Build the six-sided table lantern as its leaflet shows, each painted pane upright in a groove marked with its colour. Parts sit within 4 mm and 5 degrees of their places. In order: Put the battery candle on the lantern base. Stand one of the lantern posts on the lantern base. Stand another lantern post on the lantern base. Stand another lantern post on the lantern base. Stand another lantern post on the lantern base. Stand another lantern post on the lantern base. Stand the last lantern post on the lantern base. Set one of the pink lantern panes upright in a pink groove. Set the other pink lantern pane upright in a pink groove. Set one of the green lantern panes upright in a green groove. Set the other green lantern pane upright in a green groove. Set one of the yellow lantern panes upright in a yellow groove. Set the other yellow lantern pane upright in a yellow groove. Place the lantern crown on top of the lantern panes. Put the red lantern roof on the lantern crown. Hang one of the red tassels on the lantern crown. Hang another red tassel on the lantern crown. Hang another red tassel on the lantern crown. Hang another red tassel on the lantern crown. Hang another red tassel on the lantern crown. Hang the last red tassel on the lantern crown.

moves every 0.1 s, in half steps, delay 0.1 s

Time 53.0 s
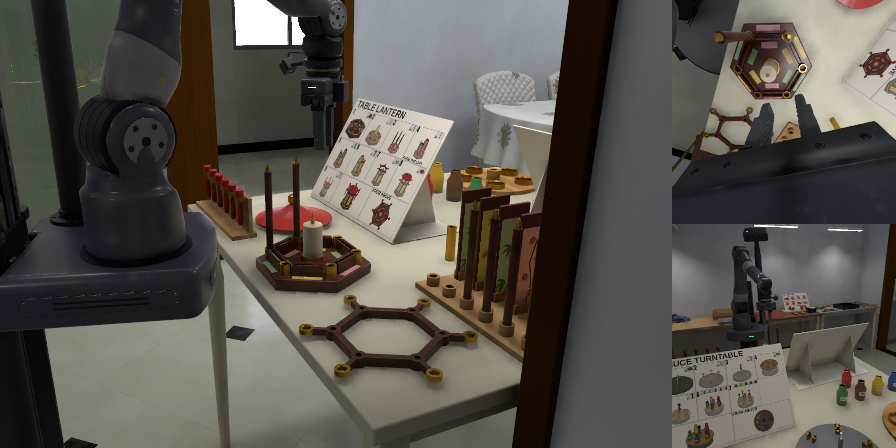C519 R498559528501600500532500595033e445454481

R579500433
R579502433
R577504433
R579506431
R581506430500500500500
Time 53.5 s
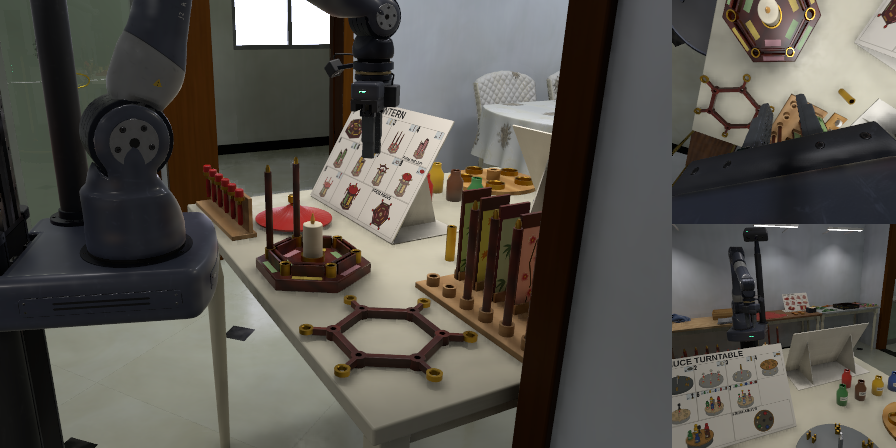C519 R517559512500600500532500595033e454456479

R579508433
R579510433
R578510435
R576512435
R570514438
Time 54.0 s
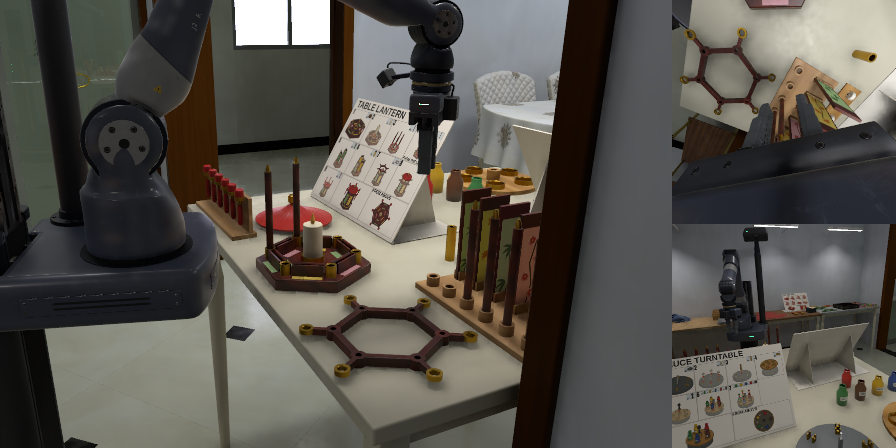C519 R540562494500600500532500595033e468461475

R561514446
R547512459
R530510472500500500500
R515508483
R507504493
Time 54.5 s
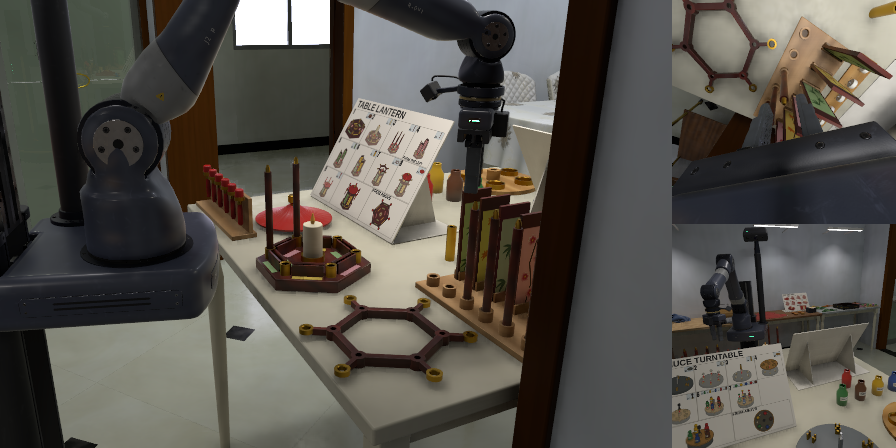C519 R555566482500600500532500595033e480469471

hold
hold
hold
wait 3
R496498501
hold
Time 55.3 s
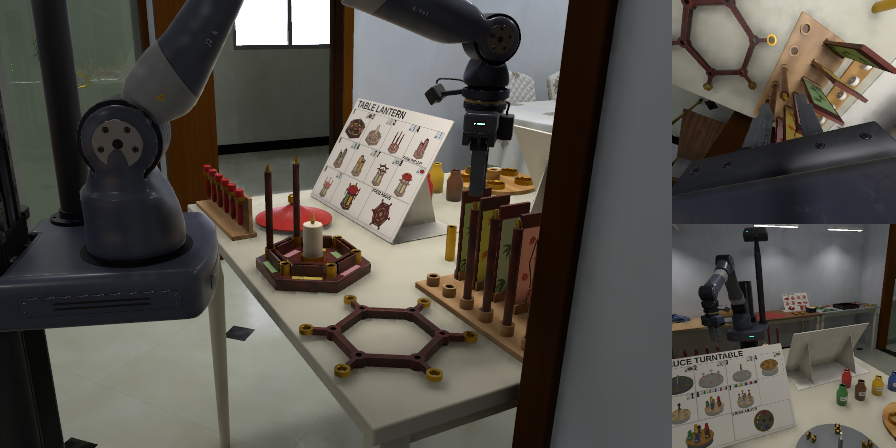C519 R556566481500600500532500595033e481469471

hold
hold
R498508498
R498518498
R500536498
R500550498
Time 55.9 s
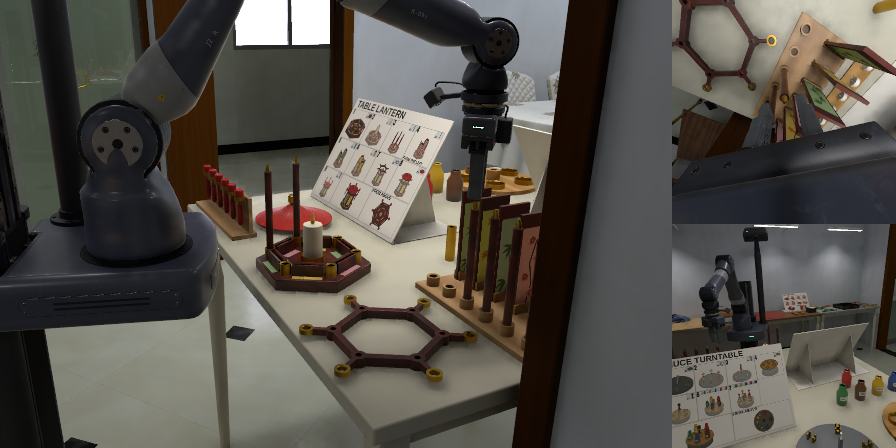C519 R555568481500600500532500595033e481470471

R500554498
R498546500
R498532500
R498520498
R498508498
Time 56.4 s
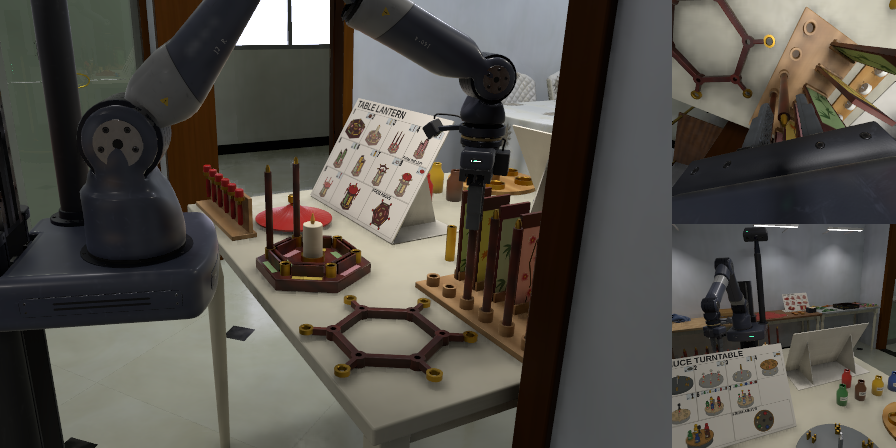C519 R556581481500600500532500595033e487475471

hold
hold
R500498498500500500474
hold
hold
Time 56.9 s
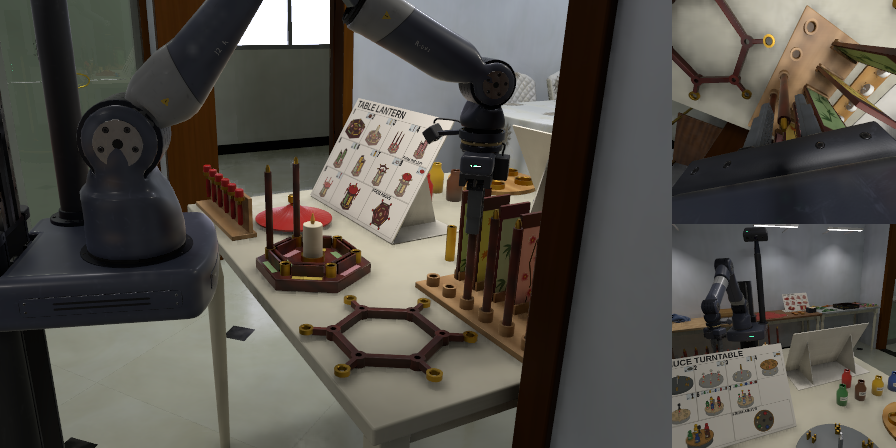C519 R556582481500600500532500595022e487475471

R498498500
hold
hold
R498498498
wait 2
R498486498
R498472498
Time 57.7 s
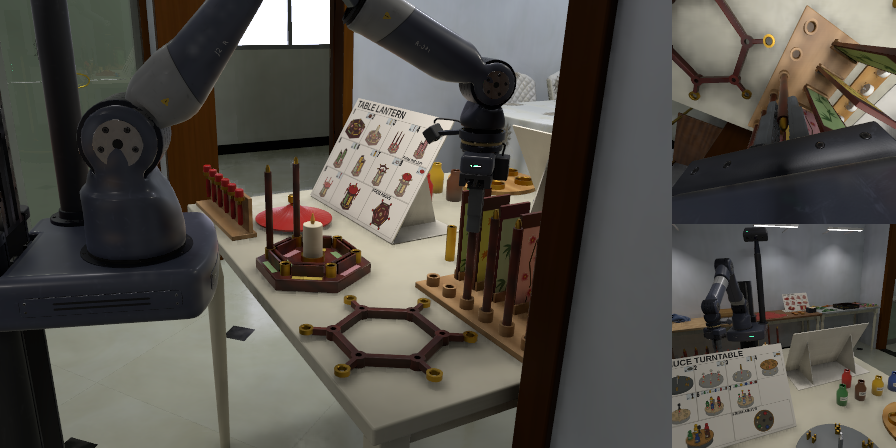C519 R556582481500600500532500595013e487475471

R496456501
R490442502
R473426507
R453420513
R433426520
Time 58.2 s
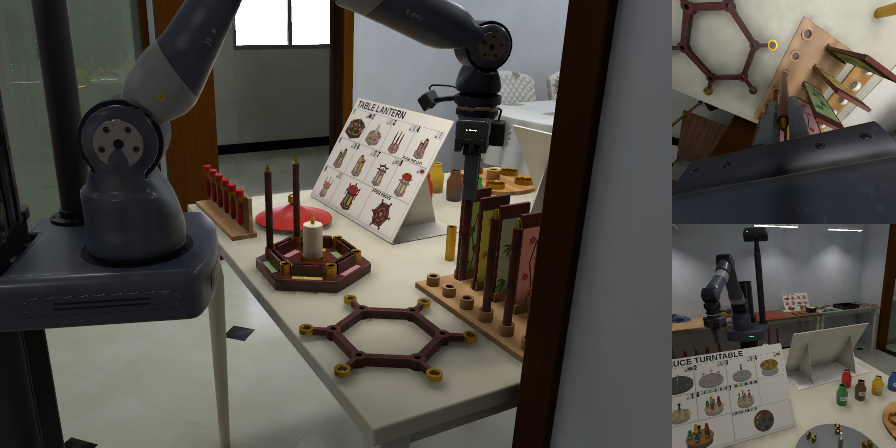C519 R552567482500600500532500595013e480469471

R419438525
R408450529
R402460532
R400470532
R400476532
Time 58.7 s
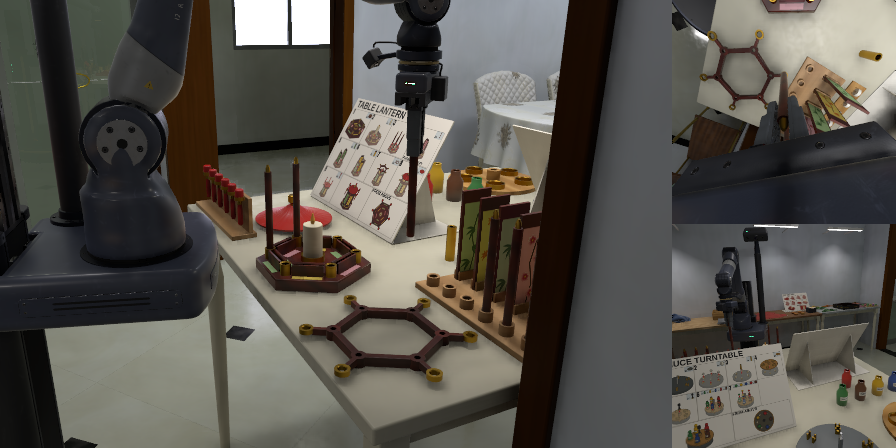C519 R529552490500600500532500595013e457456471

R398484533
R398494533
R396502533
R398508533
R400520532
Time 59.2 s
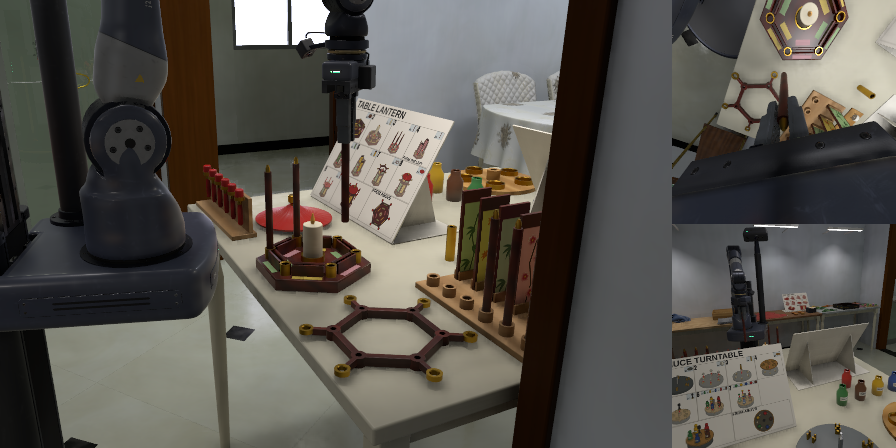C519 R501550499500600500532500595013e435450468

R404532532
R414550528
R429562523
R456566514
R477564508
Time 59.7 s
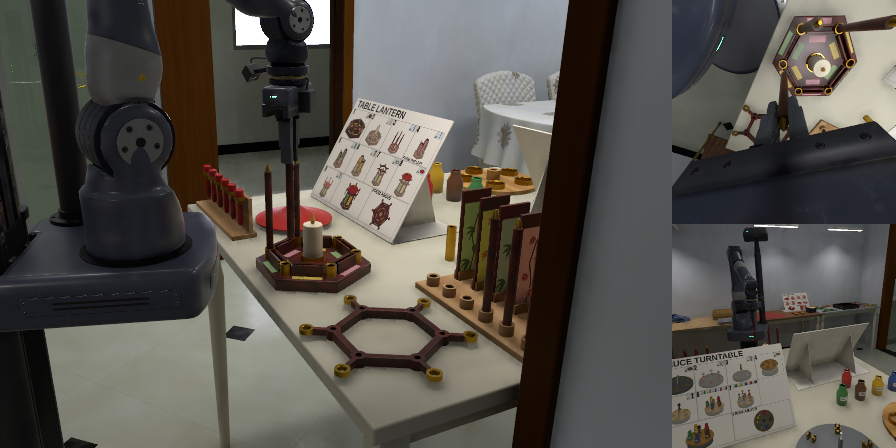C519 R477564507500600499532501595013e428449466

R492548503
R498528500
R500510498
hold
R500500498
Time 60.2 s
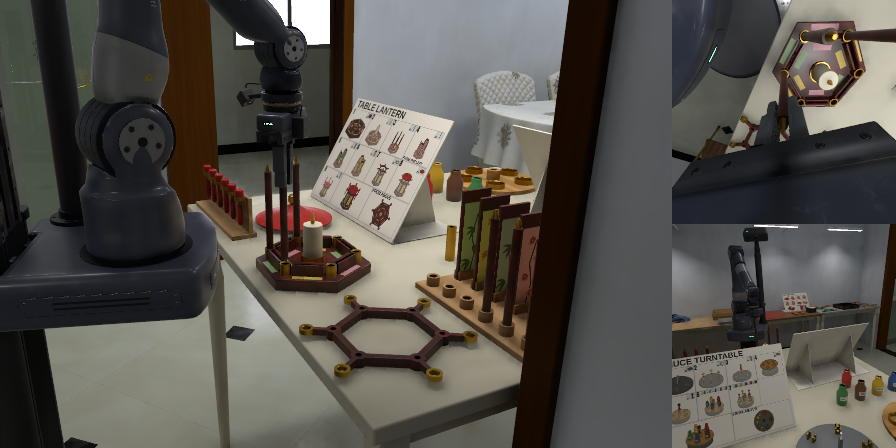C519 R476571507500600500532500595013e433450470

hold
hold
hold
R502500498
hold
R502500500
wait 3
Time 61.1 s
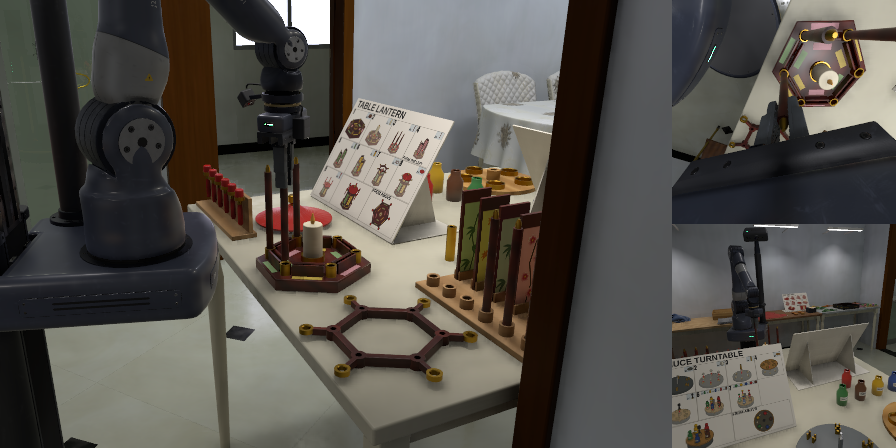C519 R476572507500600500532500595013e433450471

R500500498
R500504498
R500508498
R500510498
R500512498
R500512498
R500510498
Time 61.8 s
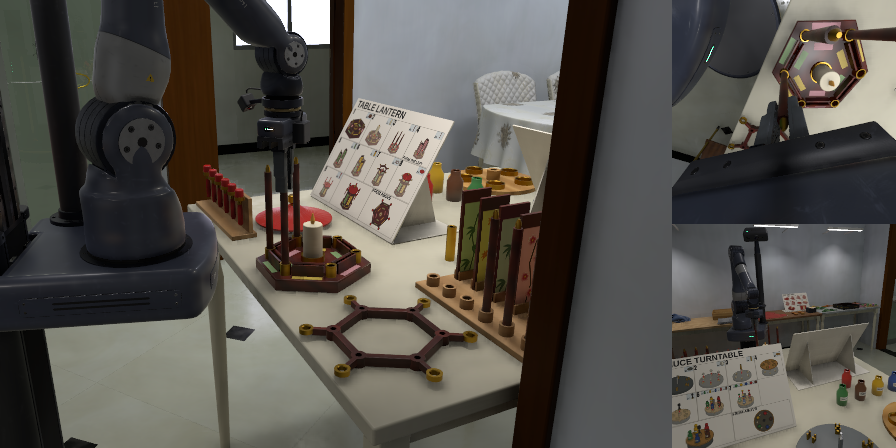C519 R476574507500600500532500595013e435450472

R500510498
R500510498
R500510500
R500510500
R500510498
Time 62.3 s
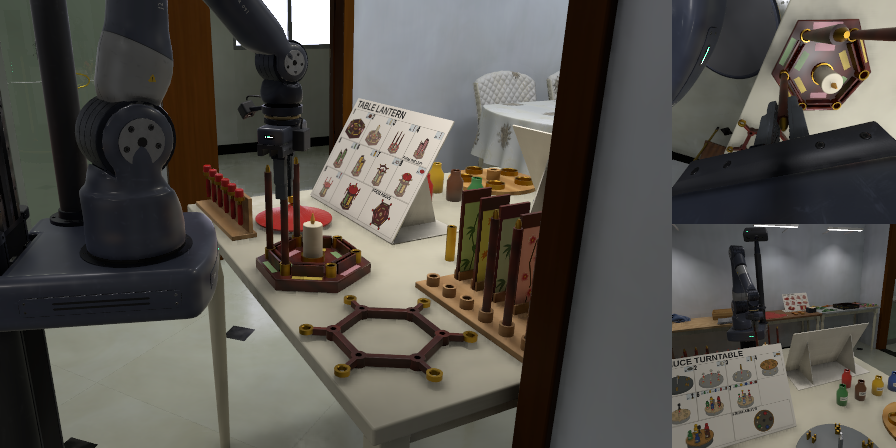C519 R476577507500600500532500595013e437451474

R500508498
hold
hold
hold
R500500498500500500517
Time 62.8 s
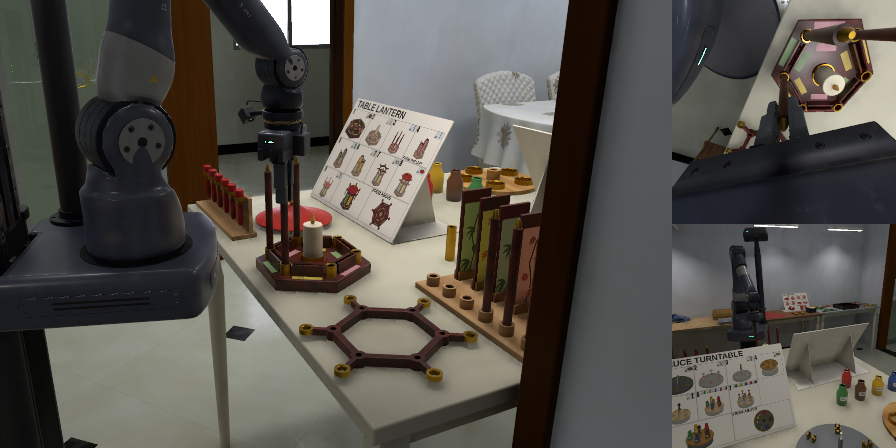C519 R476579507500600500532500595013e439451475

hold
hold
hold
hold
hold
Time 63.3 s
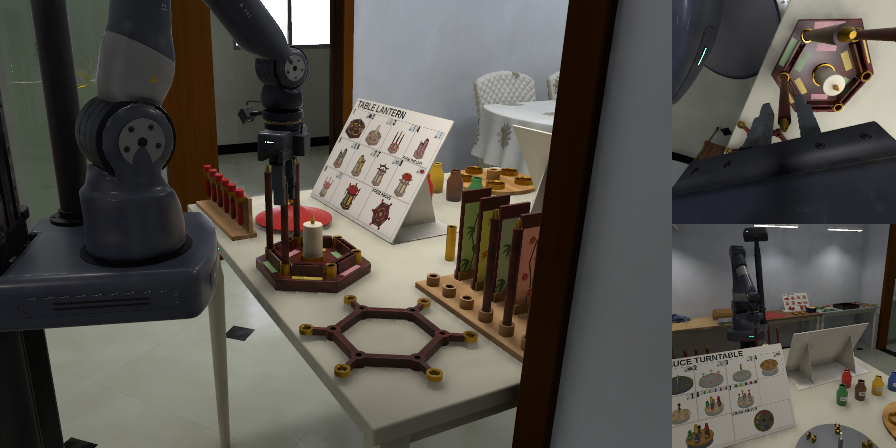C519 R476579507500600500532500595030e439451475

hold
hold
R500488498
R500472498
R500452498
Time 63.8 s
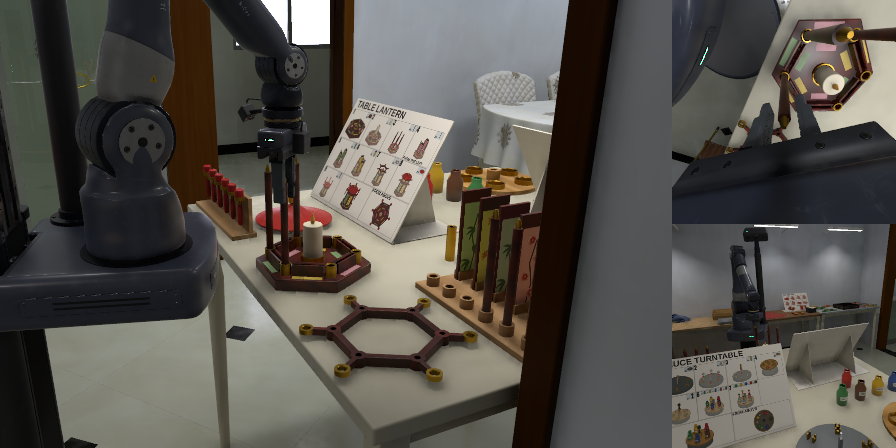C519 R476577507500600500532500595030e438451475

R502438498
R509442494
R524450487
R551462477
R575470466
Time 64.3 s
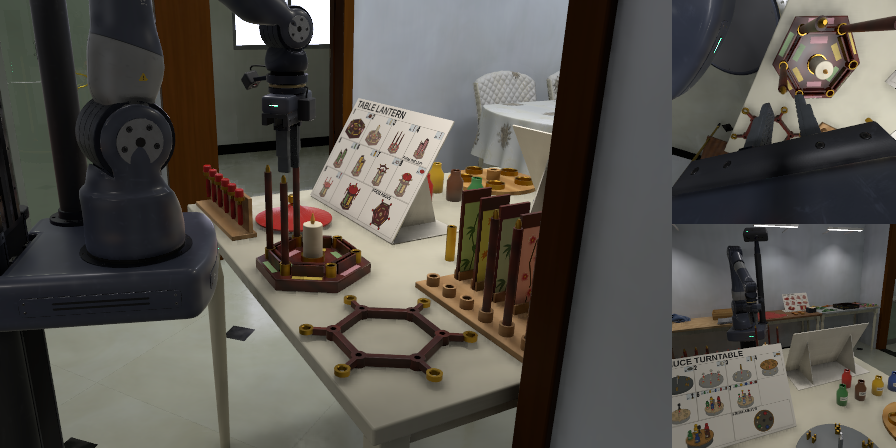C519 R482562504500600500532500595030e429450466

R590480459
R596488456500500500503
R598496456
R599500453498500498500
R599502453
